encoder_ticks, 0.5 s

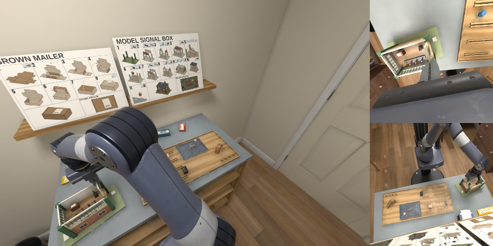R joints -35 38 74 0 68 24, 471 285 196, 0 -1 -100, 19 -98 1, 3. Torso joints 516. Base. Camera 16 112 755, 68 -39 -62, -50 -87 0
1653,2482,2893,2046,2821,2320,3,516,0,0,2048

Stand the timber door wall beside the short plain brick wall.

1652,2489,2895,2046,2812,2323,0,516,0,0,2048
